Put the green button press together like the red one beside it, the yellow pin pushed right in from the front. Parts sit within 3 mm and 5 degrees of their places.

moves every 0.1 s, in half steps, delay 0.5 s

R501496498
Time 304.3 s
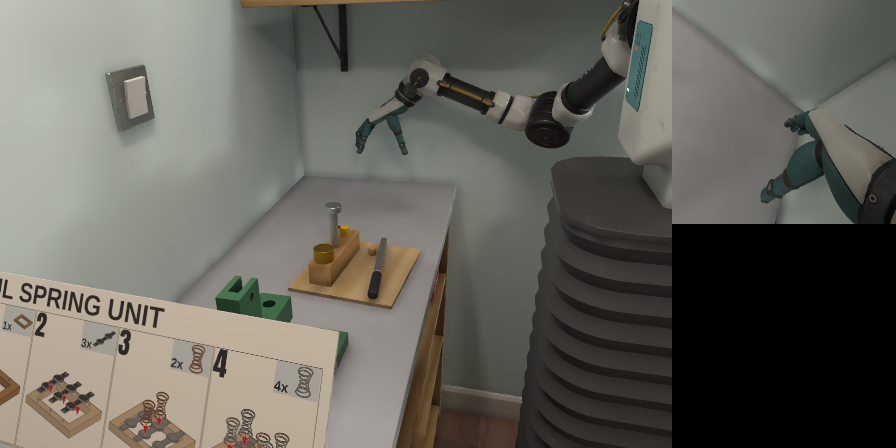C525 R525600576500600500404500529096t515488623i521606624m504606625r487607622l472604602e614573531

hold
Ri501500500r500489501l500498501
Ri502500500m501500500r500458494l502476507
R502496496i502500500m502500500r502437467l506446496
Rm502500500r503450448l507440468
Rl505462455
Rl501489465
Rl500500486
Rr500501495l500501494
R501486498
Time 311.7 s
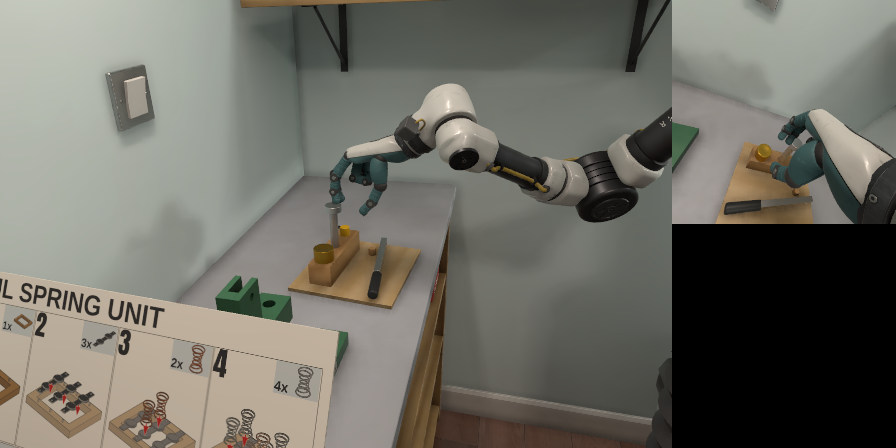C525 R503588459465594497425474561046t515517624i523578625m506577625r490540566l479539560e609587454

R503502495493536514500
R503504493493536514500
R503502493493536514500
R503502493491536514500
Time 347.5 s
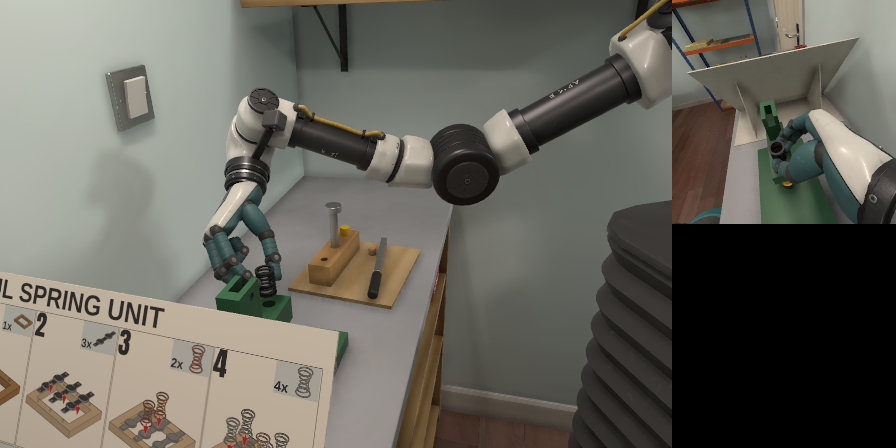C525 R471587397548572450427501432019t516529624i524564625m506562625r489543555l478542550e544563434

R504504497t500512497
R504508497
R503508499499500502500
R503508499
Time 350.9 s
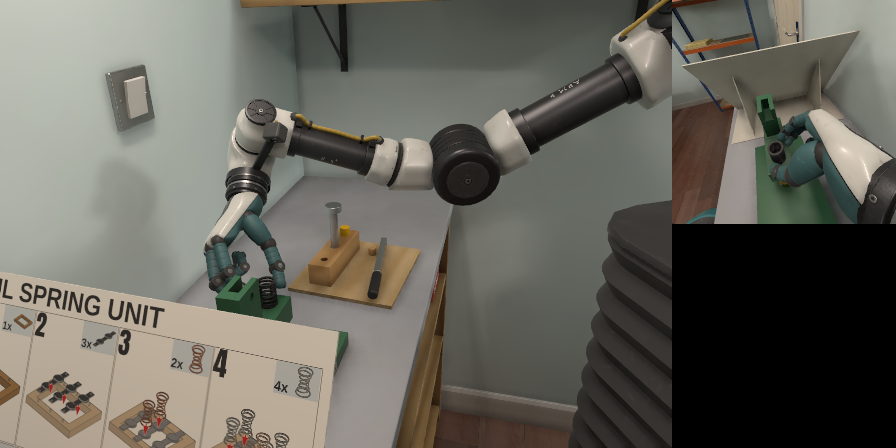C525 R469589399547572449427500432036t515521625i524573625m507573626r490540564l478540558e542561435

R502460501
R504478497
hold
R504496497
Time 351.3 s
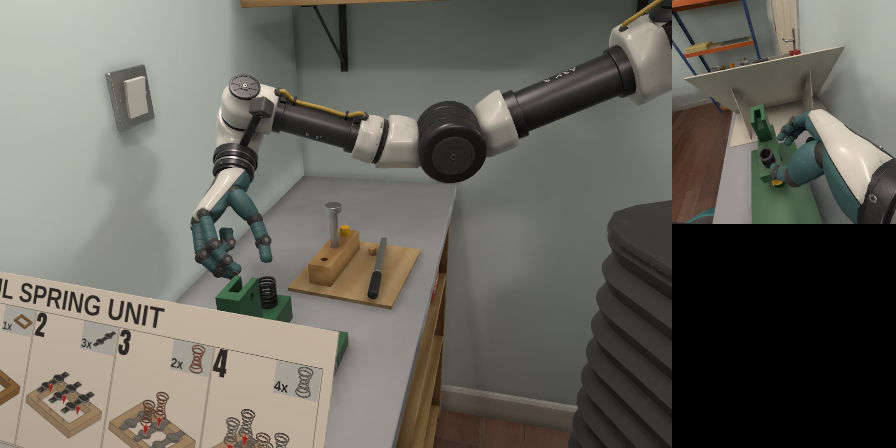C525 R465580403547572449427500432036t515521625i524573625m507573626r490540566l479540559e537551435

hold
hold
hold
R506496496
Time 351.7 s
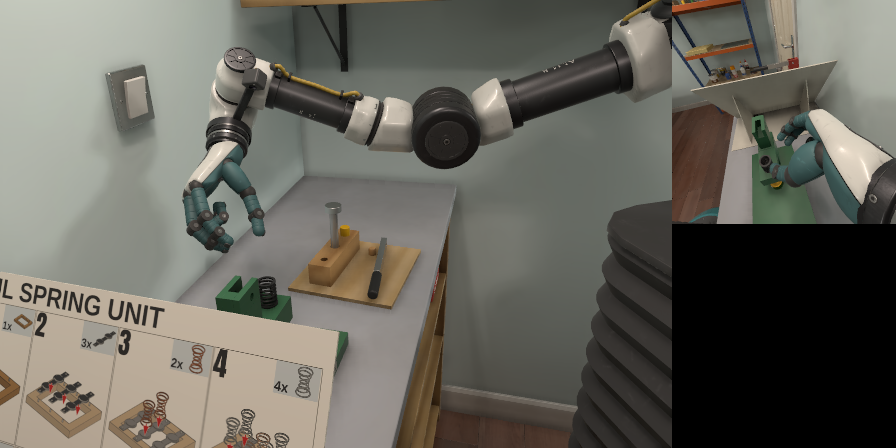C525 R464574404547572449427500432036t515521625i524573625m507573626r490540566l479539560e537549436

R508496497
hold
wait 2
B499502498
B495510493
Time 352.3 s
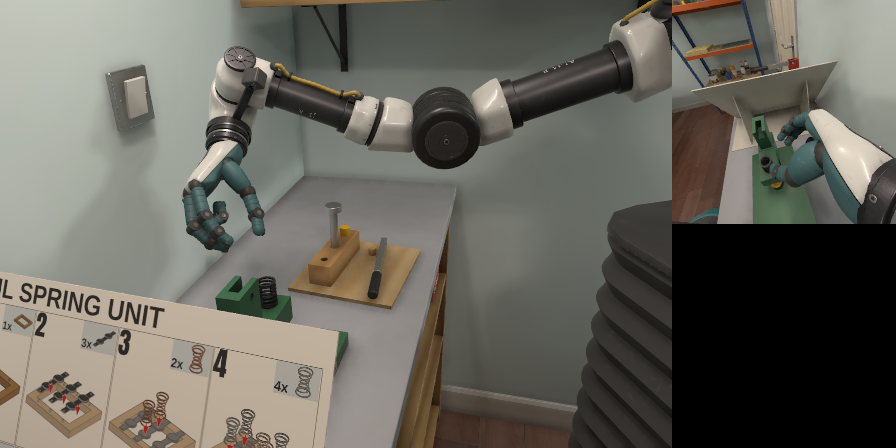C525 R464574404547572449427500432036t515521625i524573625m507573626r490540566l479539560e537550436

B488522485
B482534477
B479541471
B477545468
B478544469
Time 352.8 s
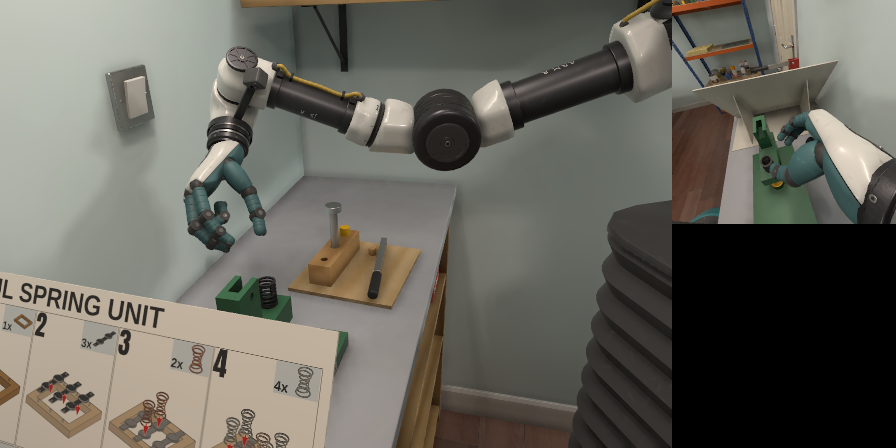C525 R465574405547572449427500432036t515521625i524573625m507573626r490540566l479539560e539550435

R498502504500500500500 B480540472
B484531478
B489520485
hold
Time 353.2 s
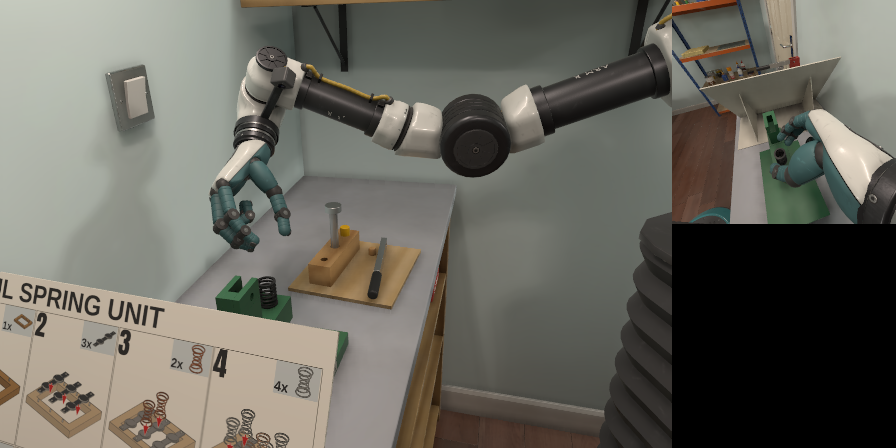C525 R480573402543573446421500438036t515521625i524573625m507573626r490540566l479539560e555551428

hold
hold
hold
hold
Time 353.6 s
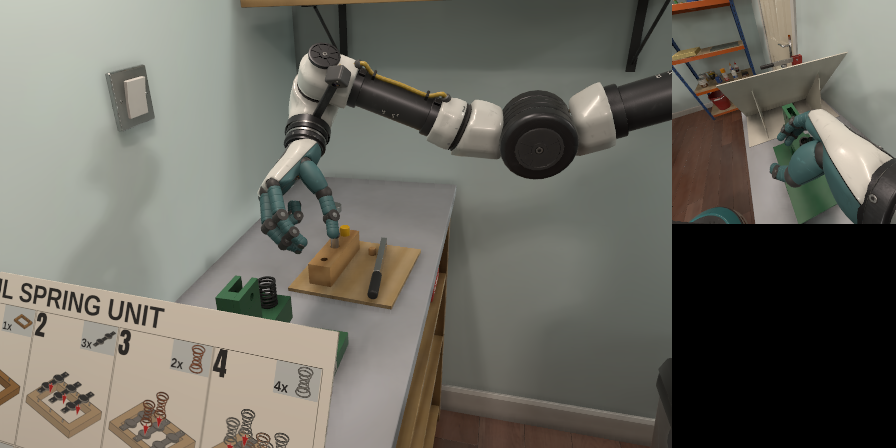C525 R491574400539573443418500443036t515521625i524573625m507573626r490540566l479539560e567550421

hold
hold
hold
hold
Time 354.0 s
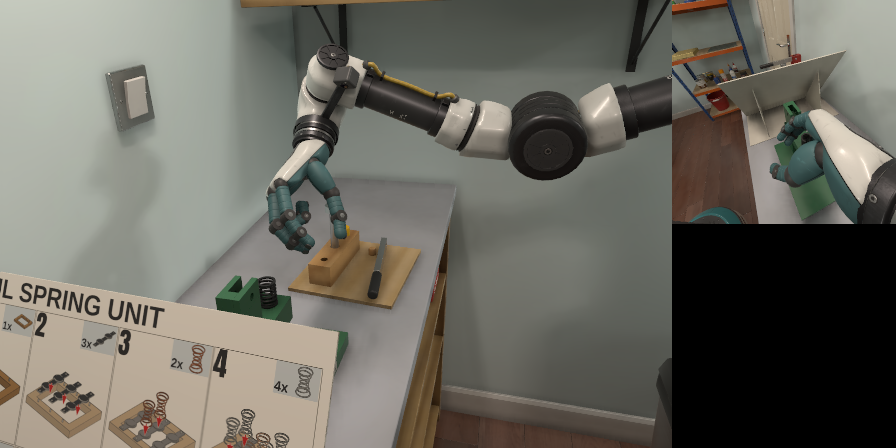C525 R490574401539572443417500444036t515521625i524573625m507573626r490540566l479539560e567550421

R502496501
hold
R505496503502502501500t500497500i500502500m500502500
R508498520507504503500
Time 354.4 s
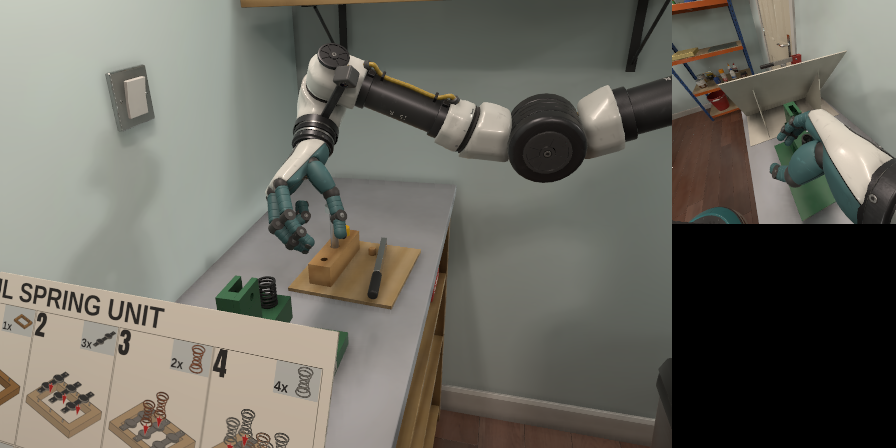C525 R491574400539572443417500444036t515521625i524573625m507573626r490540566l479539560e568550421

R513500546513510506500
R516500577520516510500
R518502597525520512500
R516502605528520511500
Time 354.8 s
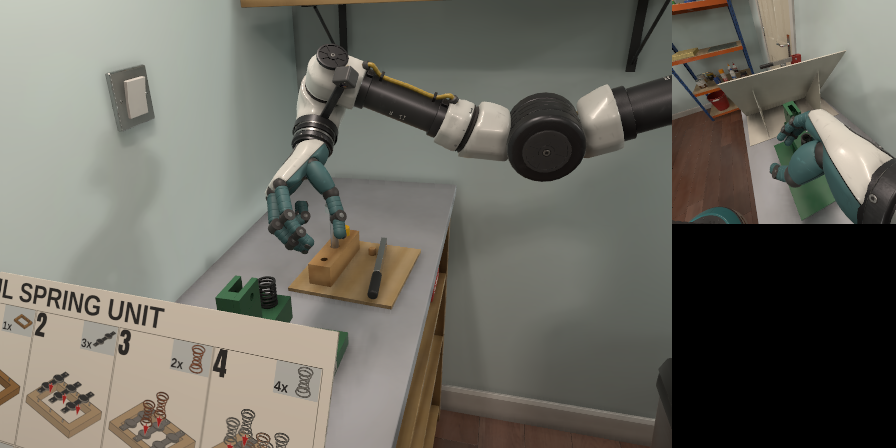C525 R491574401539573443417500444037t515521625i524573625m507573626r490540566l479539560e568550421

R514504609531522510500
R512502608531522510500
R511502607531522510500
R509500606531520508500
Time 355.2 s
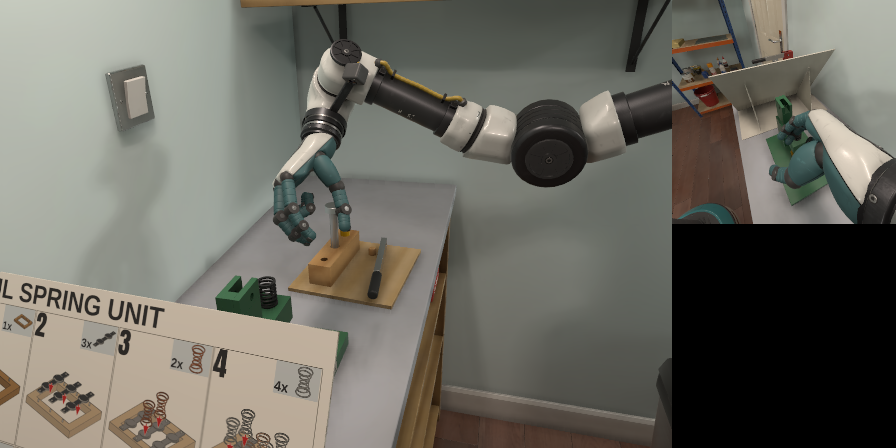C525 R492575412530580448413501451041t515519625i524575625m507575626r490540566l479539560e573556428

R510502609533522509500
R509504611533522509500
R509508606531520508500
R505514600530520508500
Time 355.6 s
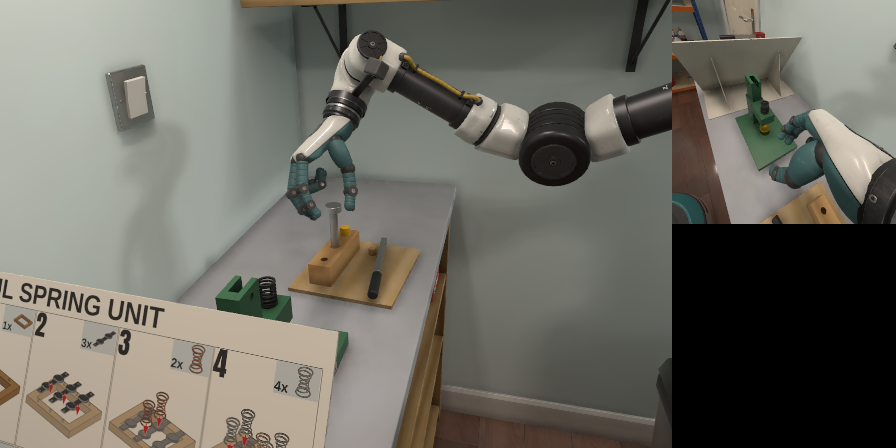C525 R494576435517591462406503465041t515519625i524575625m507575626r490540566l479539560e580557438

R503524590530520508500
R500530564523516507500
R500528538515512505500
R499514515
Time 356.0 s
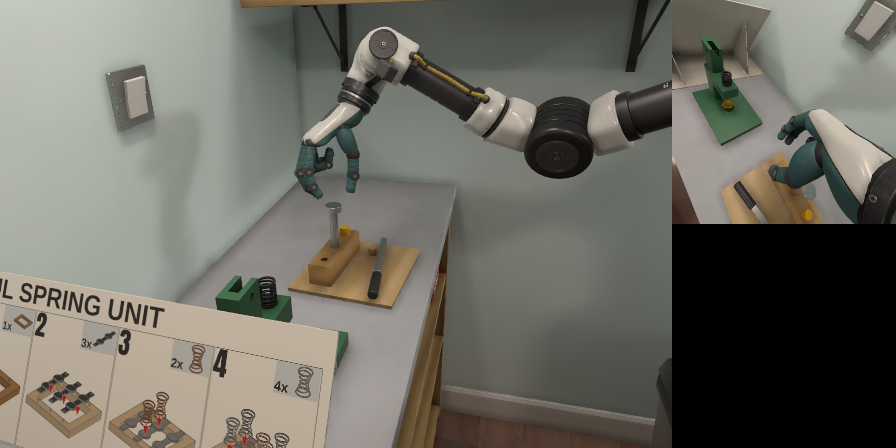C525 R495578458507598481402503480041t515519625i524575625m507575626r490540566l479539560e584557444

R501504503504502502500
hold
hold
R504498497
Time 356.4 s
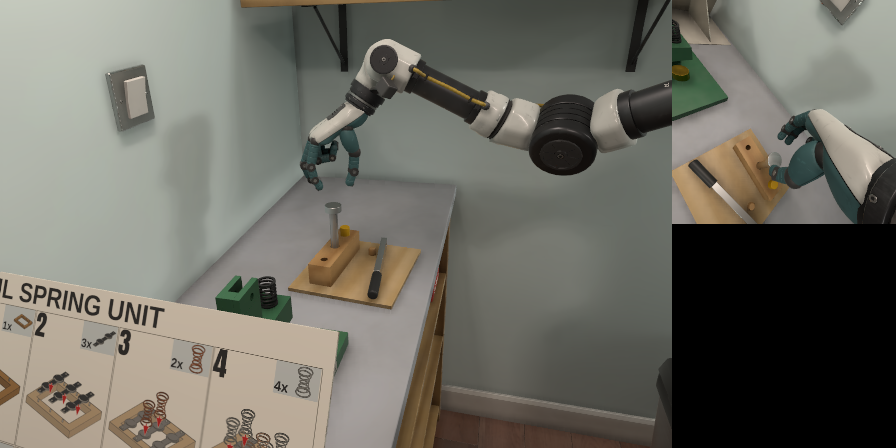C525 R494584476500600499400500493041t515519625i524575625m507575626r490540566l479539560e586558446

R504512497
R502530496
R502536496
R502532496500502500500
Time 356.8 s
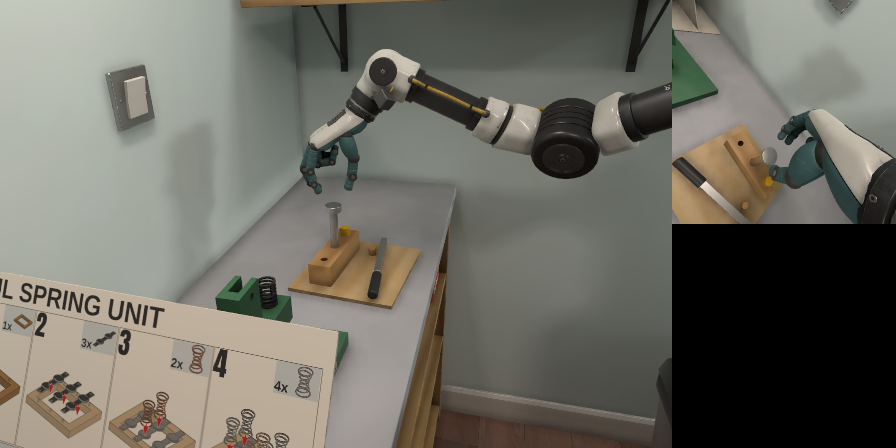C525 R494585477500600500400500494041t515519625i524575625m507575626r490540566l479539560e587559446

R504526497
R504522497
hold
hold
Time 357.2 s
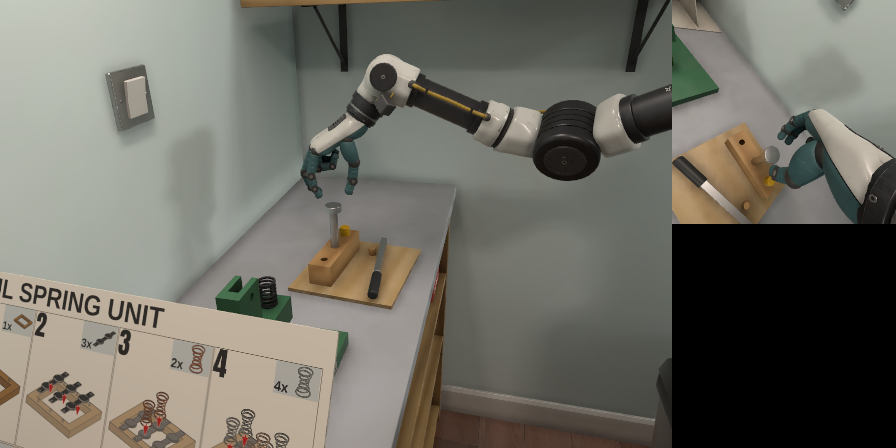C525 R494590477500600500400500494041t515519625i524575625m507575626r490540566l479539560e587560445

hold
Rt500507500i500489500m500489500
hold
Rt500506500i500494500m500494500
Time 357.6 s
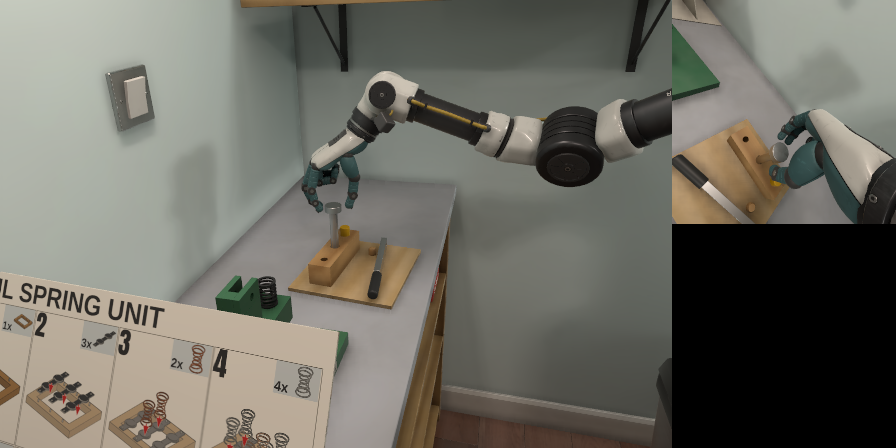C525 R494596477500600500400500495041t515519625i524575625m507575626r490540566l479539560e588562444

Rt500502499m500499499
Rt501510498i499496499m499496498r500500499l500500499
Rt501517495i498491497m499491496r500500497l500500497
Rt502522494i498488497m499489496l501500497
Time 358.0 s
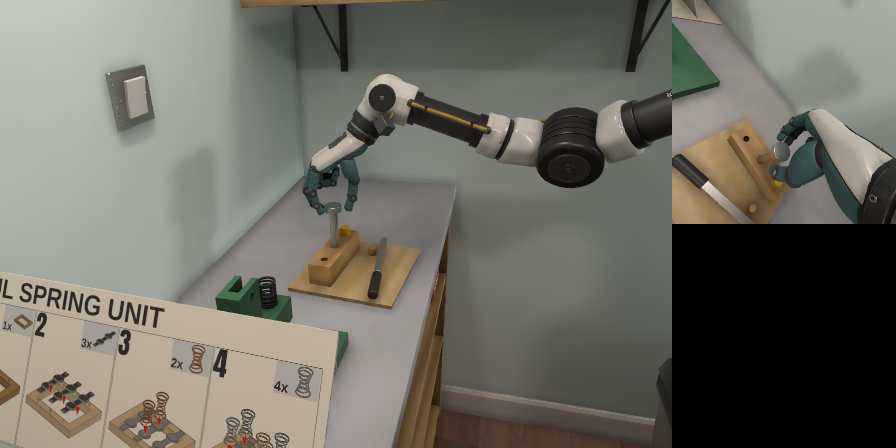C525 R494596477500600500400500495028t515523625i524566626m507566626r490540566l479539560e588562444

Rr500500497
R504496497t501521494i499489497m500489496r500500497l501501497
hold
Rr500500497l500500498
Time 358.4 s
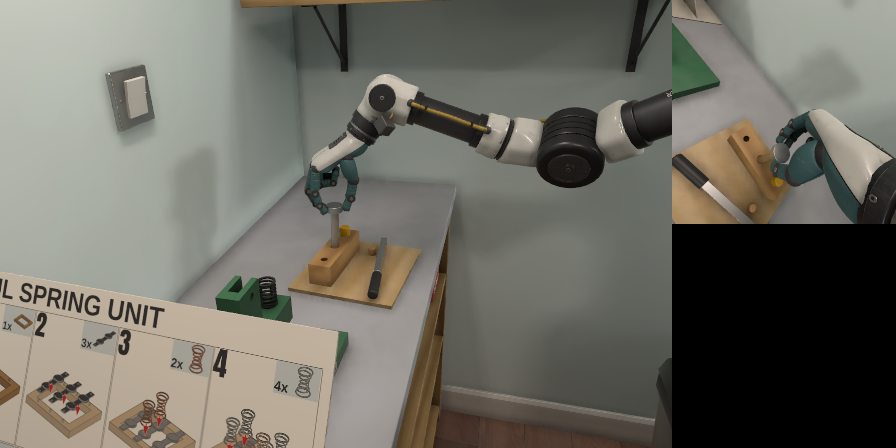C525 R494596477500600500400500495025t515525624i524566625m506566625r490540565l479539559e588562444

Rr500501497l500500498
hold
R501492498r500501498l500501498
R502476496
R502454496
